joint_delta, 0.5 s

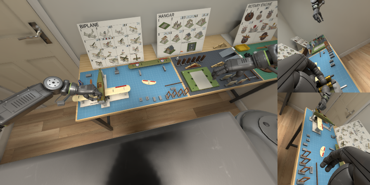R joints 72 114 -81 113 129 -66 -72, 301 -449 1045, 0 0 -100, 50 87 0, 50, tips 13 8 104, 20 70 105, 5 70 105, -8 34 55, -18 33 50. L joints 49 62 -73 104 127 -53 -67, 391 153 915, -21 -33 -92, -12 94 -32, 0, tips 15 -30 90, 16 -46 92, 6 -37 54, -8 -36 48, -18 -35 44. Torso joints 773. Base. Head -12 62. Camera 115 -15 1425, 46 -10 -88, -22 -98 0

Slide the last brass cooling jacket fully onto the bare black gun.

R500499500500500500500501t500500500i500500500m500500500r500500499l500500500 L500499500499499500500500t500495498i501505497m500500500r500501500l500500500 B500500500
